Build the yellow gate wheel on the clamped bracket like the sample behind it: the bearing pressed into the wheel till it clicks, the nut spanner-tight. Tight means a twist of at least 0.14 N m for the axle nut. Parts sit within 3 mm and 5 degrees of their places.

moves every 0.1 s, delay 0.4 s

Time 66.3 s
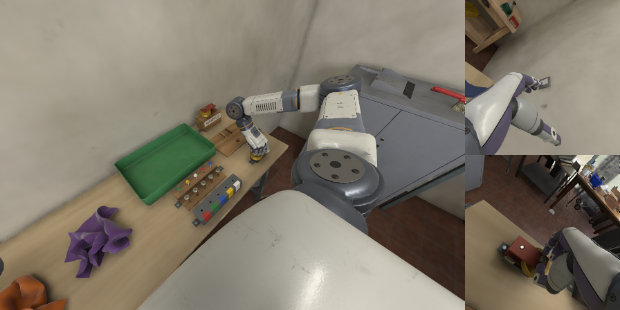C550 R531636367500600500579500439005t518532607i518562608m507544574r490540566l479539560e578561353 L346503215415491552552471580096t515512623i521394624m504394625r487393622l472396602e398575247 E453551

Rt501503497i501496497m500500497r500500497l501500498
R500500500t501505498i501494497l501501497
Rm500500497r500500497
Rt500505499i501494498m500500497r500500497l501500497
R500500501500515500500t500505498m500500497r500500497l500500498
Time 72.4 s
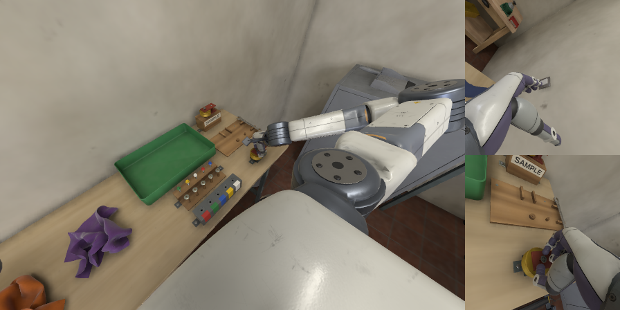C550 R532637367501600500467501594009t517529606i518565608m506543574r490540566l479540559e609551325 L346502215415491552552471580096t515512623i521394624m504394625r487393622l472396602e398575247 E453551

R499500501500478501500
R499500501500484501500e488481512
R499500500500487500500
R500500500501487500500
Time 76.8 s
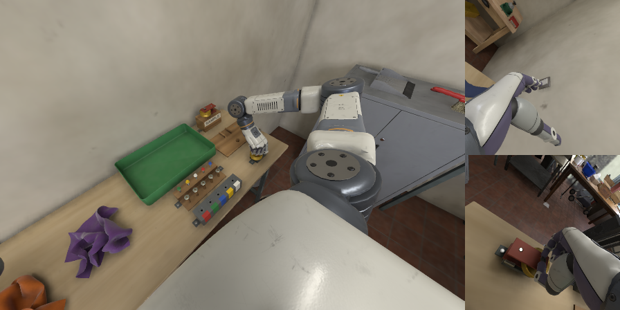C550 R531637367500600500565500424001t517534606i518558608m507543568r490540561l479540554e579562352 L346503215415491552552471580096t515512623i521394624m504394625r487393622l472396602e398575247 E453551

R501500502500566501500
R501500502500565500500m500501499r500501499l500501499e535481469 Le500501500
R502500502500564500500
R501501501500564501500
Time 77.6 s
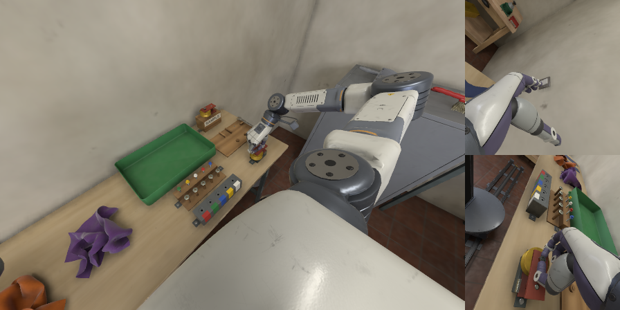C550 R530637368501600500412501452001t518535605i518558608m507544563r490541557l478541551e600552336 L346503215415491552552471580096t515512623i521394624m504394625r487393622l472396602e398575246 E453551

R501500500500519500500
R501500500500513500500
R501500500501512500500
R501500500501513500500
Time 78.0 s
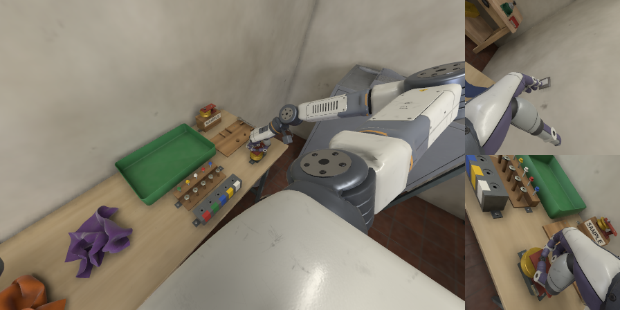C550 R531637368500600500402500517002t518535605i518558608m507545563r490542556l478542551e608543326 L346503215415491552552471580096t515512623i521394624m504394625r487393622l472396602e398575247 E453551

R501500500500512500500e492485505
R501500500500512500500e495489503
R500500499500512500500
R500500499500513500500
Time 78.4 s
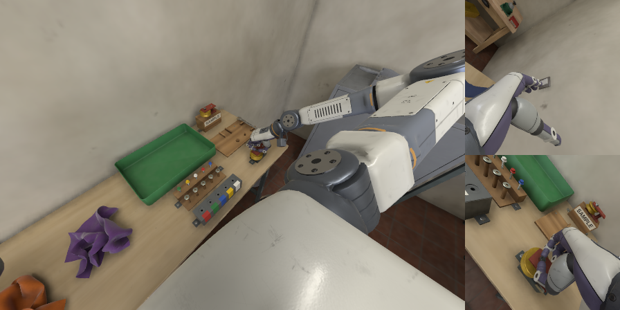C550 R531637368500600500407500536002t518535605i518558608m507545563r490542556l478542551e607538326 L346503215415491552552471580096t515512623i521394624m504394625r487393622l472396602e398575246 E453551

R500500499500513501500
R501500499500519500500e512518488
R501500499500525500500
R501500500500529500500
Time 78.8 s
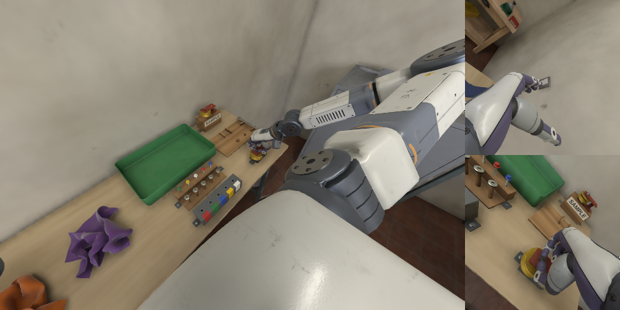C550 R531637368501600500414501551002t518535605i518558608m507545563r490542556l478542551e605534326 L346503215415491552552471580096t515512623i521394624m504394625r487393622l472396602e398576246 E453551

R501500500500530500500
R501500499500538500500
R501500499500550500500
R500500499500560500500
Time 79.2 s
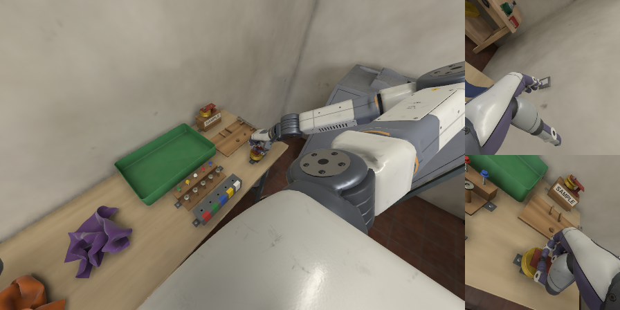C550 R531637368500600500432500573001t518535605i518558608m507545563r490542556l478542551e610541322 L346503215415491552552471580096t515512623i521394624m504394625r487393622l472396602e398575246 E453551

R500500499500564500500
R500501499500564500500
R499501499500565499500
R499500499500565499500
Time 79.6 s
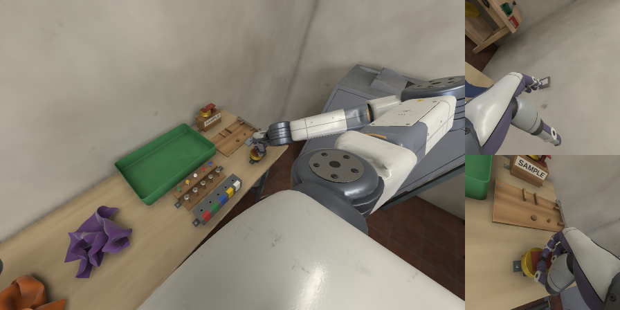C550 R532637367500600499483501599002t518535605i518558608m507545563r490542556l478542551e609549324 L346503215415491552552471580096t515512623i521394624m504394625r487393622l472396602e398575246 E453551

R499500499499566499500e456507533
R499500499499552499500
R499500499499528499500
R500500499499509500500t501502499i501496498
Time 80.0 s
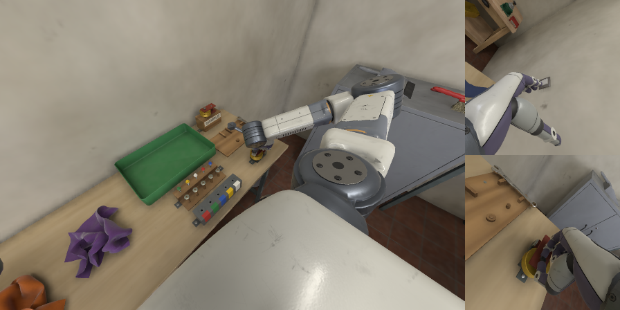C550 R532637367499600500556500583002t518534606i518557608m507545563r490542556l478542551e594556342 L346503215415491552552471580096t515512623i521394624m504394625r487393622l472396602e398575247 E453551

Rt501500500i500500499
Rt500498500i500502500
Rt500495501i499504499
R500501500t500494500i499507499m500499503r500499502l500499501
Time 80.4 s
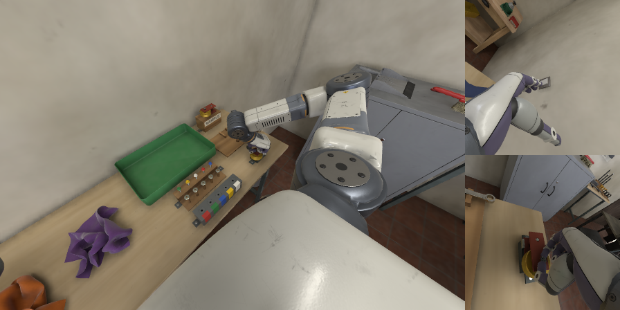C550 R532637367501600501596499527002t517534606i518557608m507545563r490542556l478542551e581558351 L346503215415491552552471580096t515512623i521394624m504394625r487393622l472396602e398575246 E453551

Rt500496500i499505500m500499507r501497503l501498505
Rt500499500m500498507r500499506l500499503
Rt500501500m500500506r500500504l501499505
R500500500500487500500m500500505r500500503l501499504
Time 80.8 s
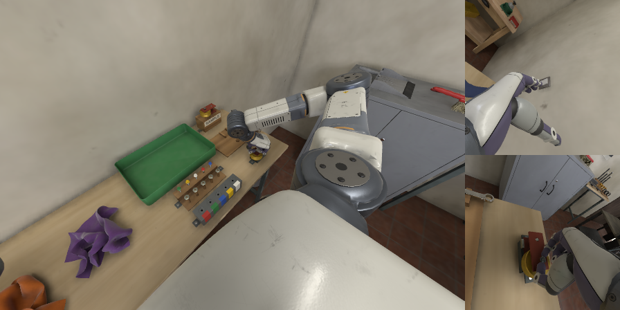C550 R531637367500600500596500527007t517531606i518561608m507545563r490542556l478542551e581558351 L346503215415491552552471580096t515512623i521394624m504394625r487393622l472396602e398575246 E453551

R501500501500463500500r500500502
R502500501500444500500r500500502l500500502
R502500501500436500500r500500502l500500502
R501500501500435500500r500500502
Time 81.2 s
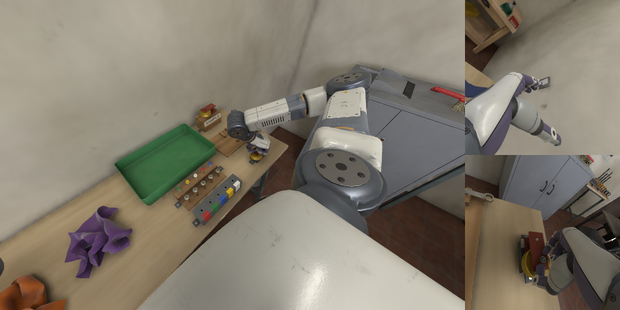C550 R531637367500600500596500528010t517529606i517565608m507543571r490540562l478540556e581558351 L346503215415491552552471580096t515512623i521394624m504394625r487393622l472396602e398575246 E453551

R500500501500434500500e550486451
R500500501500435500500r500500501
R500500501500437501500
R500500501500443501500
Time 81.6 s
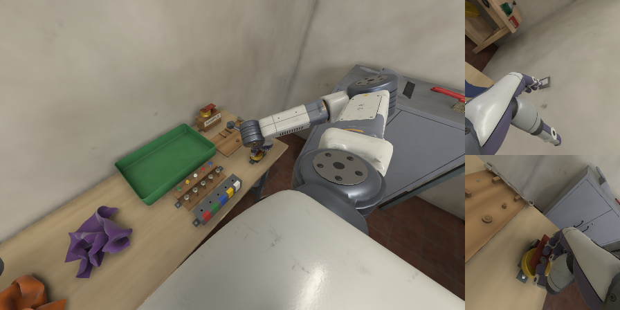C550 R532637367500600500552500585010t517529606i517565608m507543574r490540565l479539559e592557344 L346503215415491552552471580096t515512623i521394624m504394625r487393622l472396602e398575247 E453551

R500499501501455501500
R499499501500466501500i500499500e503483493
R500500501500471501500
R500500501500472501500
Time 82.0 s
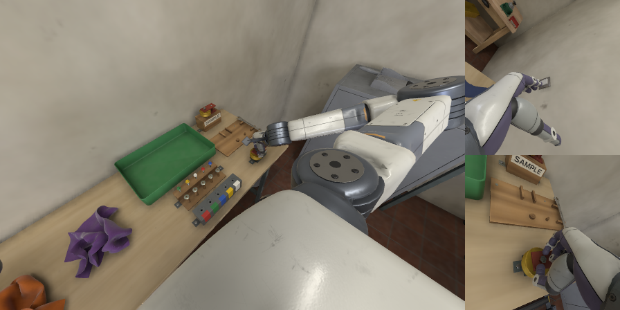C550 R532637368501600499467501595010t517529606i517565608m507543574r490540566l479539560e608550326 L346502215415491552552471580096t515512623i521394624m504394625r487393622l472396602e398575247 E453551

R500500501500477501500
R499500501500483500500e488482512
R499500501500487500500e491487509
R499500500500488500500
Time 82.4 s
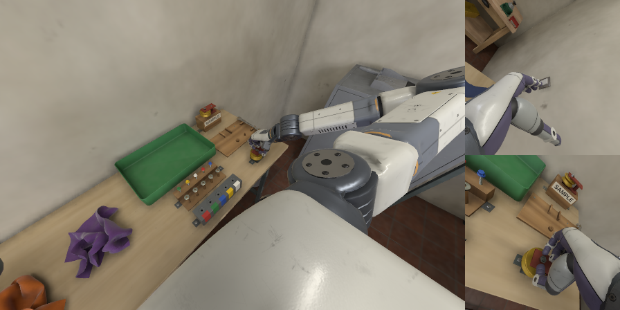C550 R532637368501600500427501569009t517529606i518564608m507543574r490540566l479539560e610543321 L346503215415491552552471580096t515512623i521394624m504394625r487393622l472396602e398575246 E453551

R501500501500488500500
R500500500500488500500
R499500500500488500500
R499500499500487500500
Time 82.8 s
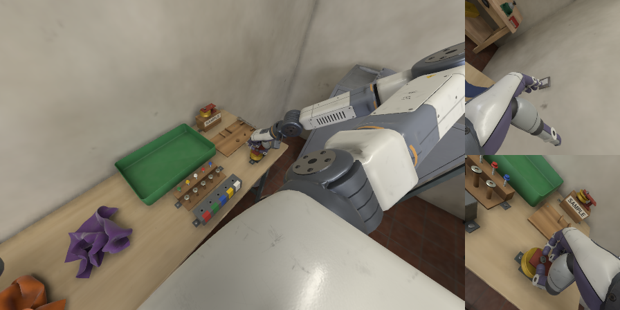C550 R531637368500600500413500550009t517529606i518564608m507543574r490540566l479539560e606535326 L346503215415491552552471580096t515512623i521394624m504394625r487393622l472396602e398576246 E453551

R500500500500487500500
R500500500500487500500
R499501500500482500500
R499500500500468500500
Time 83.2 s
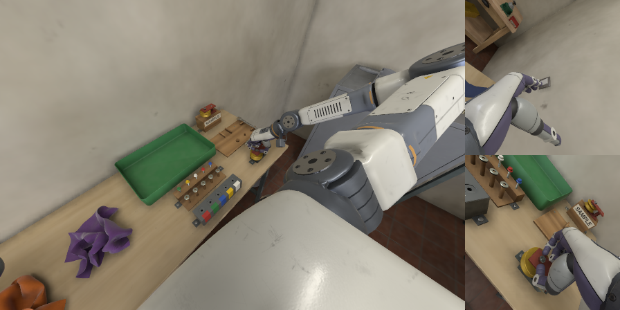C550 R531637368500600500407500537009t517529606i518564608m507543574r490540566l479539560e606536326 L346503215415491552552471580096t515512623i521394624m504394625r487393622l472396602e398576246 E453551

R499500500500455500500
R498500500500445500500i500501500
R498501499500439500500
R498500499500437500500
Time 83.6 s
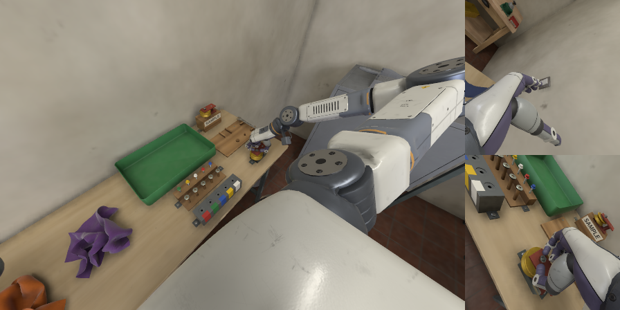C550 R531637368500600500401500513009t517529606i518564608m507543574r490540566l479539560e607541326 L346503215415491552552471580096t515512623i521394624m504394625r487393622l472396602e398576246 E453551

R499500499500436499500
R500500498500434499500
R501501498500434499500
R501501499500435499500
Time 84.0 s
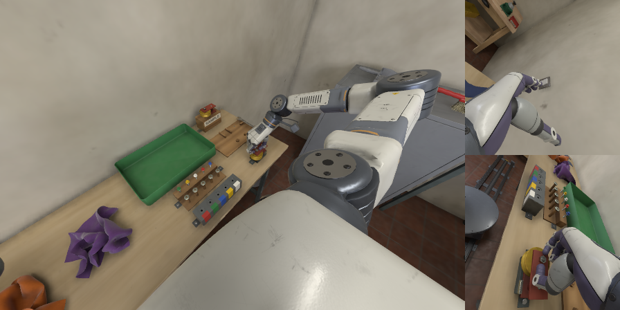C550 R530637368499600500419500441010t517529606i518565608m507543574r490540566l479539560e601550334 L346503215415491552552471580096t515512623i521394624m504394625r487393622l472396602e398575246 E453551

R501501499501435499500e471510519
R501501499501435499500
R501500499501436499500
R501501499501455498500
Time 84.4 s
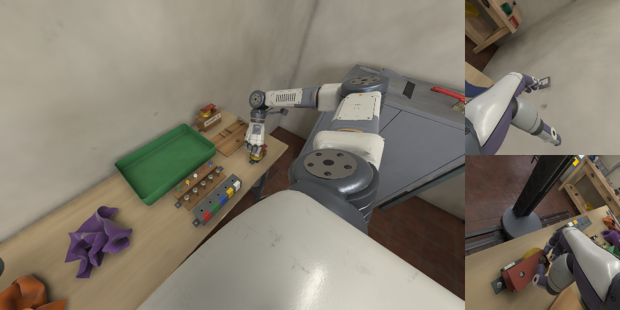C550 R530637367499600500496500400010t517529606i518565608m507543574r490540566l479539560e588558346 L346503215415491552552471580096t515512623i521394624m504394625r487393622l472396602e398576246 E453551

R500501500501479499500
hold
hold
hold
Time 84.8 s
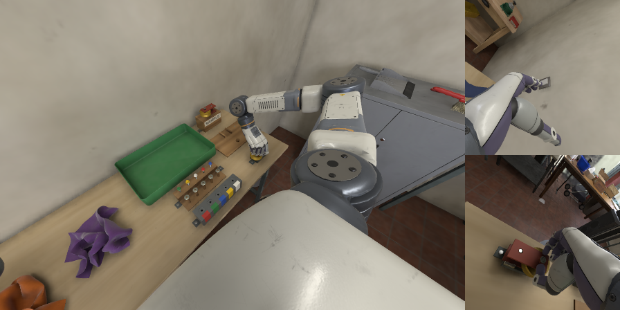C550 R531637367499600499573500432010t517529606i518565608m507543574r490540566l479539560e579561352 L346503215415491552552471580096t515512623i521394624m504394625r487393622l472396602e398575246 E453551

Rt500505500i500495500
hold
Ri501495500
Ri501495500
Rt500498500i501495500
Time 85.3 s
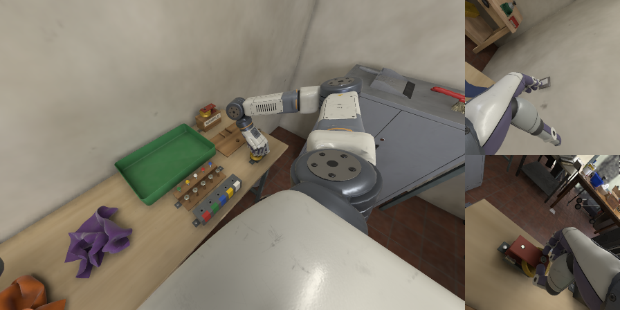C550 R531637367500600500579500439010t517529606i518565608m507543574r490540566l479539560e578562352 L346503215415491552552471580096t515512623i521394624m504394625r487393622l472396602e398575246 E453551

Ri500499499
Rt500502499i500498498m500500499r500500498l500500498
Rt501505498i501495497m500500497r500500497
R500500501500509500500i501495497r500500497l501500497
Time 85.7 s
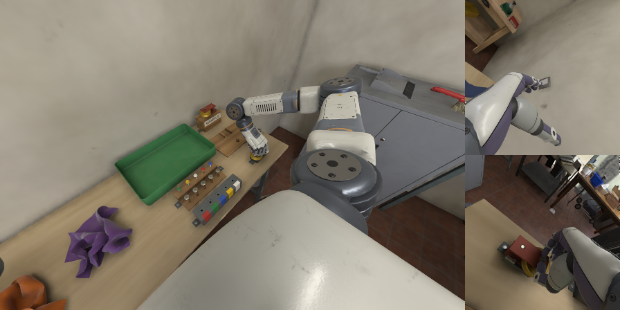C550 R531637367500600500579500439003t517534606i518559608m507543574r490540566l479539560e578562352 L346503215415491552552471580096t515512623i521394624m504394625r487393622l472396602e398575246 E453551

R500500501500532500500t501505498i501493497m500500497r500500497
R499500501500553500500m500500497r500500497l501501498
R499500501500563500500m500500497r500500497l500500498
R499500502500565500500t500505498m500500497r500500497l500500498
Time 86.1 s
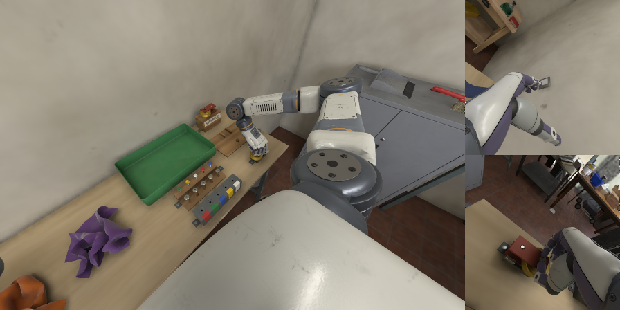C550 R531637367500600500579500439002t517534606i518558608m507543572r490540564l479539558e578562352 L346503215415491552552471580096t515512623i521394624m504394625r487393622l472396602e398575246 E453551

R500500502500566501500m500500497l500500498
R500500502500565501500m500500497r500501497l500501498
R501500502500565501500
R501500502500566501500t501505498i501493497m500501498l500501498e536480468
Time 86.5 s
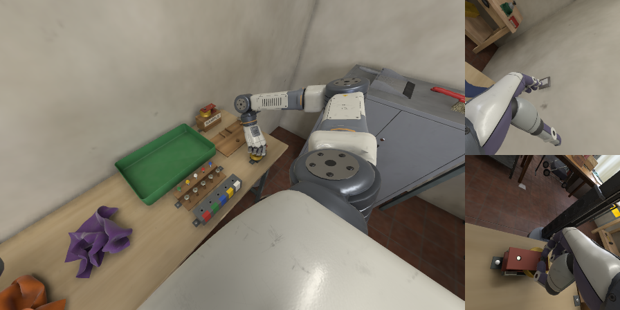C550 R530637367500600500532500405001t518534606i518557608m507544568r490540561l479540555e582561350 L346503215415491552552471580096t515512623i521394624m504394625r487393622l472396602e398575246 E453551

R501500502500566501500
R502500502500563501500m500501498r499501499
R502500501501557501500e523480469
R502500501501551500500
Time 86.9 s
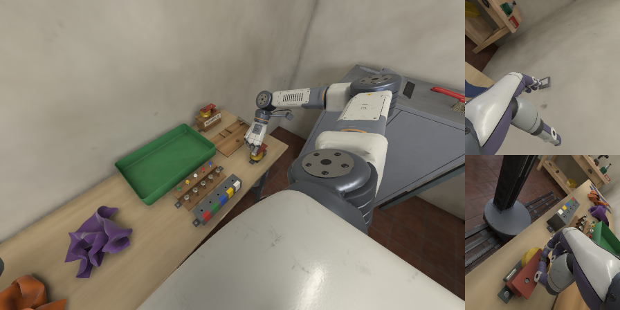C550 R530637367501600500446500416001t517534606i518557608m507544565r490541557l479541553e594555342 L346503215415491552552471580096t515512623i521394624m504394625r487393622l472396602e398575246 E453551

R502500501501540500500r500502499l500501499
R502500501500526501500
R501500501500517501500
R501500501501513500500
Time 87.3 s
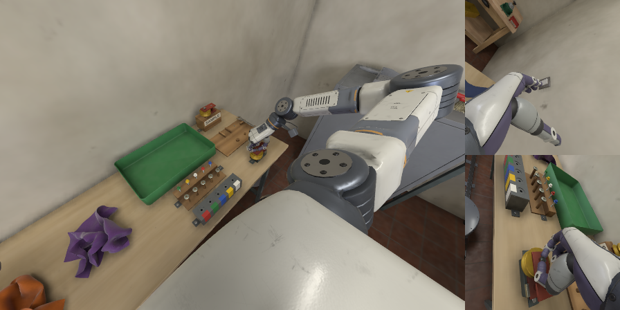C550 R531637368501600500401501486001t517534606i518557608m507545563r490541556l478541552e606546329 L346502215415491552552471580096t515512623i521394624m504394625r487393622l472396602e398575247 E453551

R501500501501512500500
R501500500501512500500
R502500500500512500500e494486504
R501500500500511500500
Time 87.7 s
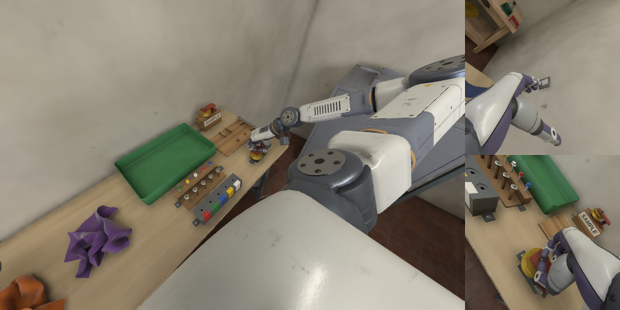C550 R531637368500600499404500528001t517534606i518557608m507545562r490543555l478542551e607539325 L346502215415491552552471580096t515512623i521394624m504394625r487393622l472396602e398575247 E453551

R501500500500511500500
R501500499500512500500
R501500500500514500500
R502500499500519500500e513519487
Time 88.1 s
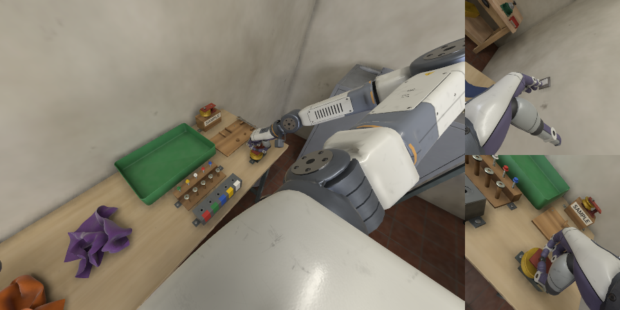C550 R531637368500600500410500544001t517534606i518557608m507545562r490543555l478542551e605534327 L346503215415491552552471580096t515512623i521394624m504394625r487393622l472396602e398575246 E453551

R502500499500526500500
R501500500500530500500
R501500500500532500500
R501500499500541500500
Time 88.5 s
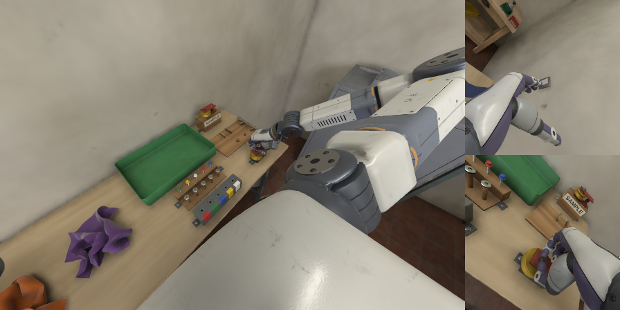C550 R531637368500600500418500558001t517534606i518557608m507545562r490543555l478542551e608537324 L346503215415491552552471580096t515512623i521394624m504394625r487393622l472396602e398576246 E453551

R501500499500553500500
R501500499500560500500
R501500499500564499500
R500500499500565499500
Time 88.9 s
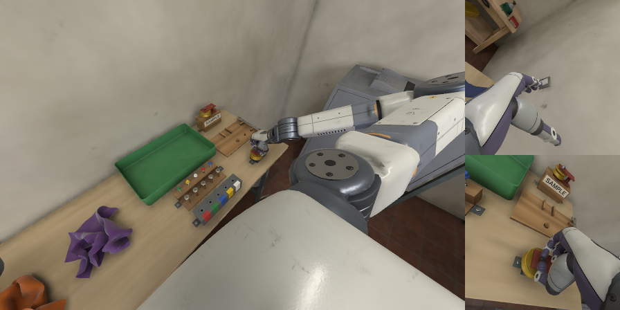C550 R531637368500600500446500584001t517534606i518557608m507545562r490543555l478542551e611546321 L346503215415491552552471580096t515512623i521394624m504394625r487393622l472396602e398575246 E453551

R500500498499566499500
R500501498499566500500
R499501498499565499500
R499500498499548499500
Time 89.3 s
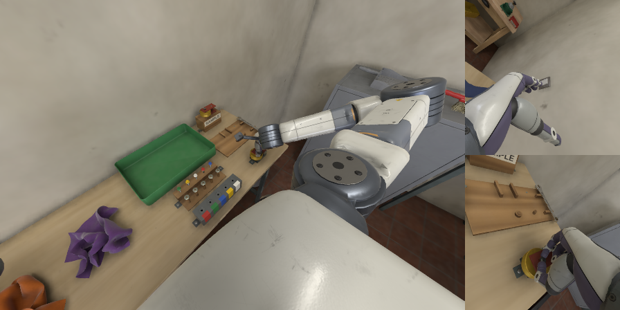C550 R532637367499600500519500598001t517534606i518557609m507545562r490543555l478542551e602554334 L346503215415491552552471580096t515512623i521394624m504394625r487393622l472396602e398575246 E453551

R499500499498523499500t502505498
R500500499498507500500t501502499i501497498
Rt500499500i500501500
Rt500497500i499503500
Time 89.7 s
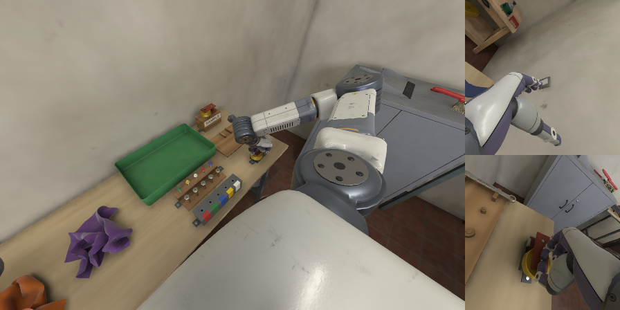C550 R532637367499600501589500546002t516534606i518557609m507545562r490543555l478542551e585558349 L346503215415491552552471580096t515512623i521394624m504394625r487393622l472396602e398575246 E453551

Rt500495502i499505500
Rt501494501i499509499m500499504r500499502l500499501
Rt501498500m500498507r500498506l501497503
Ri498509499m500498507r500499504l501498506
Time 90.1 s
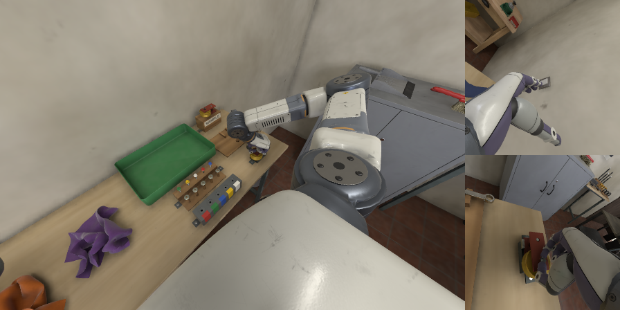C550 R531637367500600501596500527002t516534606i519557609m507545562r490543555l478542551e581559351 L346503215415491552552471580096t515512623i521394624m504394625r487393622l472396602e398576246 E453551

Rt501500500m500500506r500499507l501499504
R504499501500483500500t501500500i498508500m499501505
R506499501500458500500r500499504l500500502
R506499502500441500500t501499500
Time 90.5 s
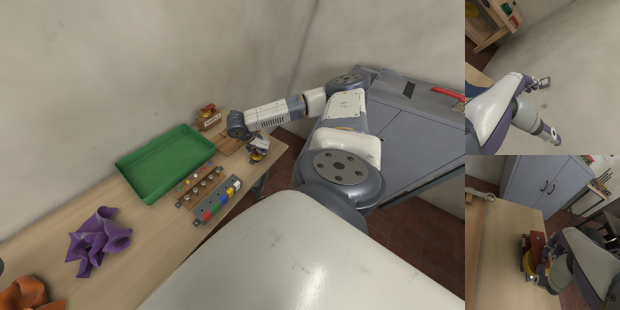C550 R531638366500600500596500527008t517529607i518561608m507543566r490542558l478541552e581559351 L346503215415491552552471580096t515512623i521394624m504394625r487393622l472396602e399575246 E453551

R504499502499436500500i499502500m500500501r500500501l500500502
R501500501499434499500t499500500i500497500l500500502e549488456 Le500500500
R499499501500434499500t499500500i500496500
R498499500500435500500i500496500
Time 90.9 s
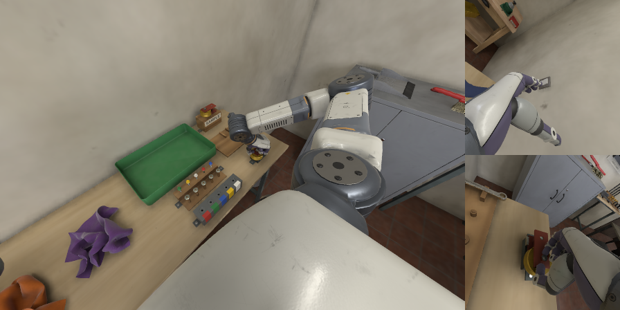C550 R531638367500600501587500550010t518530606i517566607m506543573r490540565l479540557e585558349 L346503215415491552552471580096t515512623i521394624m504394625r487393622l472396602e399575246 E453551

R501500500500436501500
R501500501500445501500
R500499501501457501500
R499499501501467501500t500501500i500499500
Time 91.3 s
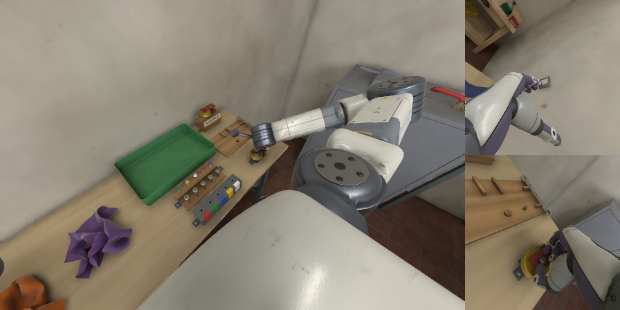C550 R531637367500600499517501598011t517529606i517567607m506543574r490540566l478540559e602554334 L346503215415491552552471580096t515512623i521394624m504394625r487393622l472396602e398575246 E453551

R499499501500470501500t501503499i501496499m500500498r500500498l501500498
R500500501500472501500t501505498i501494498m500500497r500500497
R500500501500478501500t500499501i500501501m500500501r500500501l501499501e489478511
R500500500500484500500l500500502
